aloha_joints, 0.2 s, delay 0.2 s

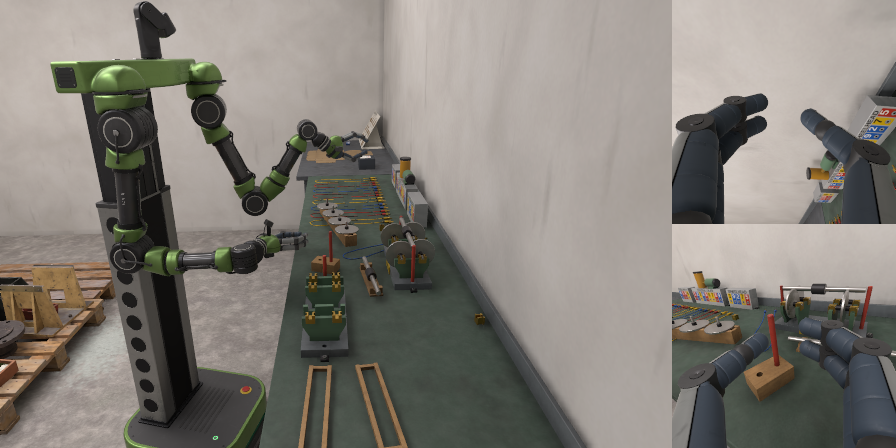R joints -10 -14 108 88 -75 4, 471 40 1030, 70 71 -1, 71 -70 1, 28, tips 0 -23 145, 12 22 146, -12 22 147. L joints 25 15 132 -1 -98 0, 602 462 1260, 91 42 -2, -2 0 -100, 30, tips 0 24 146, 12 -23 147, -12 -23 147. Torso joints 679. Base. Camera 956 -1307 1600, -24 91 -35, 97 25 -2
[0.428, 0.262, 2.304, -0.010, -1.712, 0.002, 0.24, 0.000, 0.024, 0.146, 0.012, -0.023, 0.147, -0.012, -0.023, 0.147, -0.182, -0.250, 1.887, 1.539, -1.307, 0.068, 0.22, 0.000, -0.023, 0.145, 0.012, 0.022, 0.146, -0.012, 0.022, 0.147, 0.679, 0.000, 0.000, 0.000]

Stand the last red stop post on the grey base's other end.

[0.428, 0.262, 2.307, -0.009, -1.714, 0.001, 0.24, 0.000, 0.024, 0.146, 0.012, -0.023, 0.147, -0.012, -0.023, 0.147, -0.363, -0.112, 1.636, 1.591, -1.125, -0.054, 0.22, 0.000, -0.023, 0.145, 0.012, 0.022, 0.146, -0.012, 0.022, 0.146, 0.679, 0.000, 0.000, 0.000]
